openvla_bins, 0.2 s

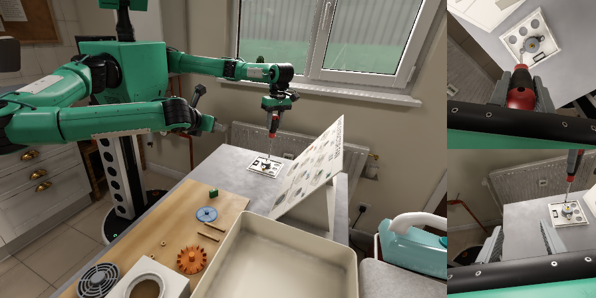R -45 -81 771, 38 4 92, 90 23 -38, 56. L 207 -96 916, -3 88 47, -96 11 -26, 33. Base. Camera 525, 3 -88 -47

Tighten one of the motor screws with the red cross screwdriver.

128 128 128 128 128 128 131 128 128 128 130 54 89 0 128 128 128
